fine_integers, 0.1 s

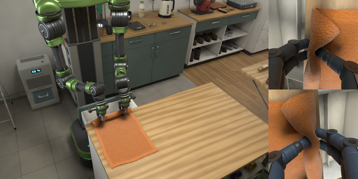R 422 -77 843, -25 0 -97, -97 1 25, 6, tips 0 -12 144, 12 11 146, -12 12 146. L 425 83 843, -24 0 -97, 97 -1 -24, 6, tips 0 10 143, 12 -13 146, -12 -13 146. Base. Camera 1425 -376 1901, -69 37 -62, 46 89 2
42210,-7681,84343,20765,-20962,-2663,640,0,-1169,14366,1151,1145,14633,-1152,1216,14639,42491,8325,84333,-20994,-20843,2549,553,0,988,14348,1152,-1282,14595,-1151,-1267,14580,0,0,0

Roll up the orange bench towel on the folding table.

43336,-7676,84385,19745,-19941,-4325,0,0,-752,14241,1152,544,14383,-1152,591,14355,43615,8321,84422,-19978,-19826,4232,0,0,588,14148,1151,-792,14411,-1151,-797,14401,11,1,-1
